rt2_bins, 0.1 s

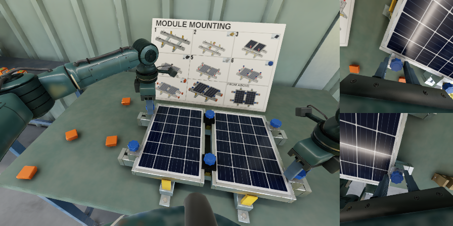R 350 -284 124, -2 -1 -100, 43 -90 0, 40. L 545 151 122, 0 1 -100, -98 -21 0, 40. Base. Head 8 43. Camera 111 12 509, 72 11 -68, 15 -99 0

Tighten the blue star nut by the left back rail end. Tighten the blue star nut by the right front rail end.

0 128 128 128 129 128 133 249 128 128 128 128 128 133 249 128 128 128 128 128
